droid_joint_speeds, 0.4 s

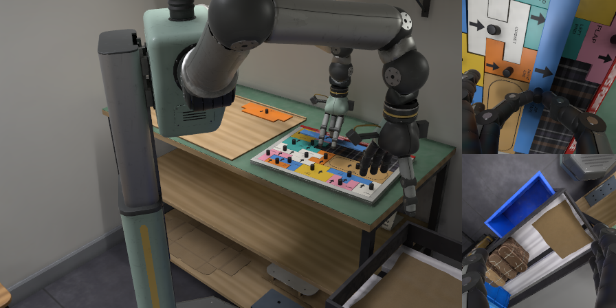R joints 3 126 -6 115 -72 32 27, 383 -501 339, 0 0 -100, 0 100 0, 126, tips 0 -75 145, 23 74 147, 0 74 147, -23 74 147. L joints 91 33 -110 85 -71 5 11, 565 204 87, -4 -3 -100, 66 75 -5, 7, tips 0 12 144, 23 -78 145, 0 -13 146, -23 -78 145. Torso joints 800. Base. Camera -60 -1249 873, 15 86 -48, 98 -20 -5

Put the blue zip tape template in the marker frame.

[0.00, 0.00, 0.00, 0.00, 0.00, -0.01, 0.01, 0.00, 0.000, 0.000, 0.000, 0.000, 0.000, 0.000, 0.000, 0.000, 0.000, 0.000, 0.000, 0.000, -0.04, -0.39, -0.04, -0.50, 0.02, 0.15, -0.08, 1.00, 0.000, 0.000, 0.000, 0.000, 0.000, 0.000, 0.000, 0.000, 0.000, 0.000, 0.000, 0.000, 0.003, 0.000, 0.000, 0.000]
